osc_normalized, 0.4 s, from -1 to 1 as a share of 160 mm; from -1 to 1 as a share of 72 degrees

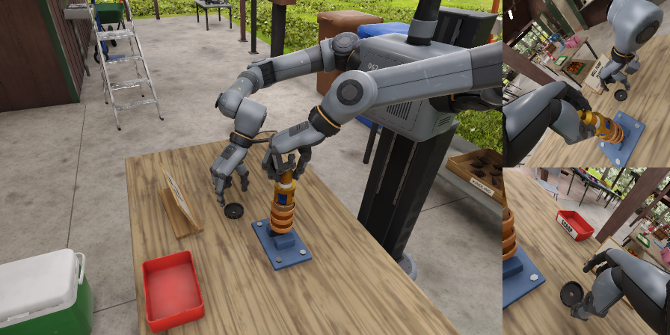R 631 -61 68, -3 10 -99, 99 13 -2, 45, tips 17 4 124, 27 88 125, 6 44 75, -13 41 66. L 582 102 221, 0 1 -100, -81 59 0, 23, tips 16 -27 123, 25 -67 124, 6 -67 125, -14 -43 56. Base. Camera 947 519 625, -45 -68 -58, -84 54 1

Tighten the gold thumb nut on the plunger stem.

[0.000, 0.000, 0.000, 0.000, 0.000, 0.000, 0.06, 0.000, 0.000, 0.000, 0.000, 0.000, 0.000, 0.000, 0.000, 0.000, 0.000, 0.000, 0.000, 0.005, 0.005, 0.000, 0.003, -0.001, -0.504, 0.82, 0.000, -0.012, 0.000, 0.000, 0.000, 0.000, 0.000, 0.000, 0.000, 0.000, 0.000, 0.000, -0.001, 0.000, -0.001]
